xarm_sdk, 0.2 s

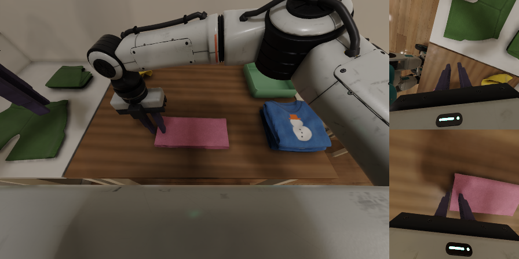R 384 132 25, 0 -10 -100, -1 -100 10, 28. L 363 391 173, 4 0 -100, 87 50 3, 22. Base. Head 0 58. Camera 139 0 421, 53 0 -85, 0 -100 0
right.set_servo_cartesian([384.2, 132.1, 24.6, 174.4, 0.0, -0.4])
right.set_gripper_position(185)
left.set_servo_cartesian([362.9, 391.3, 173.2, 178.1, 0.8, 119.8])
left.set_gripper_position(148)
base.move(0.0, 0.0, 0.0)
head.move(0.1, 58.3)

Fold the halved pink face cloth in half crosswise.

right.set_servo_cartesian([384.4, 132.7, 19.5, 174.4, -0.1, -0.4])
left.set_servo_cartesian([363.1, 391.2, 174.0, 178.1, 0.8, 119.8])
